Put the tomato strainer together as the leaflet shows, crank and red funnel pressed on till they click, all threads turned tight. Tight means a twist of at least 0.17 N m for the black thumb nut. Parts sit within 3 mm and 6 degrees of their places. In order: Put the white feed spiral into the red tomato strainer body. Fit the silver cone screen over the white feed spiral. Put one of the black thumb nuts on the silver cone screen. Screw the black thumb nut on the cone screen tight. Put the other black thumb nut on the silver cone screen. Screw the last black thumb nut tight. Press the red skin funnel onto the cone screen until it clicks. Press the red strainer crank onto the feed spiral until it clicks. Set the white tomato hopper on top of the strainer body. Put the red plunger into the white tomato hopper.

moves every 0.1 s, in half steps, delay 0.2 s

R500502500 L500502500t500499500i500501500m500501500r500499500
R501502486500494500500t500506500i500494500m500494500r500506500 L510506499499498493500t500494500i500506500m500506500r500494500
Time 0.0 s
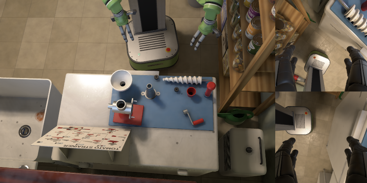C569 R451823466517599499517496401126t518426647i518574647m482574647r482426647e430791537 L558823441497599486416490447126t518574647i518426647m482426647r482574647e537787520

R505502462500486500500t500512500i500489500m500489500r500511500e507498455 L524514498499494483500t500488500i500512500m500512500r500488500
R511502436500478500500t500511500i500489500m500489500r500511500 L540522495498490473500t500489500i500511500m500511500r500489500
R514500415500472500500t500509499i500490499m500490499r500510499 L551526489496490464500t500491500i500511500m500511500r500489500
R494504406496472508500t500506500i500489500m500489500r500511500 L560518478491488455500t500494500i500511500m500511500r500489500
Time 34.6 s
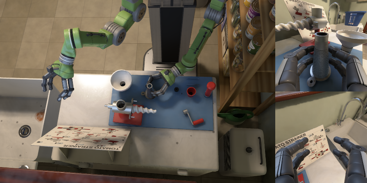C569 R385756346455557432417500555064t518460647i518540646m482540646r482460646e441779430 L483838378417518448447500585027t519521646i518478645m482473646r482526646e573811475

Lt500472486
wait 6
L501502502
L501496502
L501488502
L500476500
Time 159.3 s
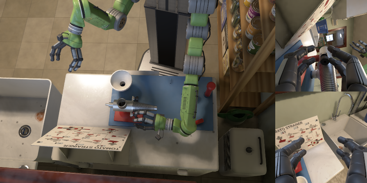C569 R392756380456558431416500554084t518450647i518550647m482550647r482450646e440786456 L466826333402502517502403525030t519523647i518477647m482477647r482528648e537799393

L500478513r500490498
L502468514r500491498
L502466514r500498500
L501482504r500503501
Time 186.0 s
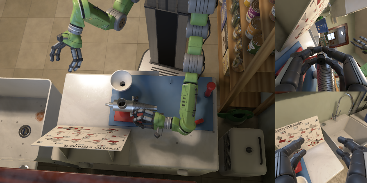C569 R392756380456558431416500554084t518450647i518550647m482550647r482450646e440786456 L465823334402504518503407537000t519509643i518494642m482484646r482518646e537800396

L501500502498500501500t500488495i500515493m500524489r500478490
Lt500477488i500531482m500537478r500464480
Lt500478487i500531480m500541473r500460475
L501500502t500485492i500521487m500538477r500463479
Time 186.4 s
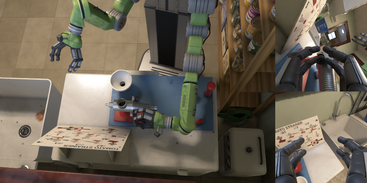C569 R392756380456558431416500554084t518450647i518550647m482550647r482450646e440786456 L465822334402504518504409542000t519507642i518494641m482484646r482517646e538800396

Lt500492495i500512493m500530484r500471485
Lt500498499i500503499m500522491r500480492
Lt500505502i500494503m500512496r500490497
Lt500510504i500487506m500504499r500497500
Li500488504r500497499
Lt500504501i500494502m500506498r500495498
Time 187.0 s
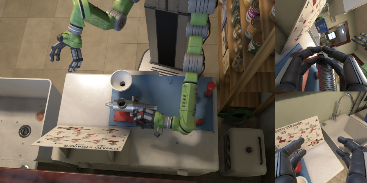C569 R392756380456558431416500554084t518450647i518550647m482550647r482450646e440786456 L465822334402504518504409542000t519510643i518493642m482483647r482518646e537800396

Lt500502501i500497501m500504499r500497499
Lt500505501i500494501m500498499r500502500
Lt500508501i500491501m500495499r500505500
Lm500494500r500505500
hold
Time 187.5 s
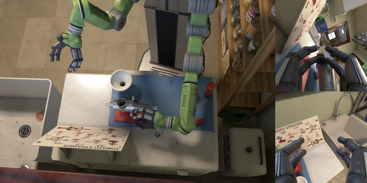C569 R392756380456558431416500554084t518450647i518550647m482550647r482450646e440786456 L465822334402504518504409542019t519518646i518483646m482482647r482519646e538800396

hold
L501504502504500499500
L500504500514500498500t499499500i500501500
L500506500531500497500m500501500
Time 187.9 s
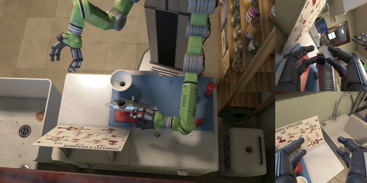C569 R392756380456558431416500554084t518450647i518550647m482550647r482450646e440786456 L465822334402504518504409542033t519524646i518475646m482476647r482523646e538800396

L500508500546500495500
L500510500556500495500
L501512502560500494500
L501512502562500492500
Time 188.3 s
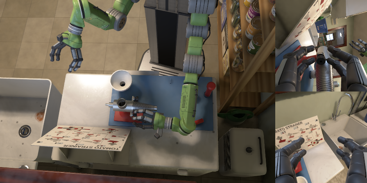C569 R392756380456558431416500554084t518450647i518550647m482550647r482450646e440786456 L465823334402502518502403522031t518523646i518476646m482477647r482524646e537799395

L501510502560500494500m500499500
L500508503550500494500
L501506504537500495500
L501504504520500499500
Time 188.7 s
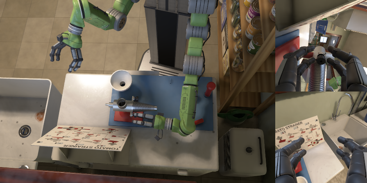C569 R392756380456558431416500554084t518450647i518550647m482550647r482450646e440786456 L465825334402498518498402478031t518523646i518476646m482477647r482524646e537797392

hold
L500500500500500500500
hold
Lt500498500i500502500m500503500r500498500
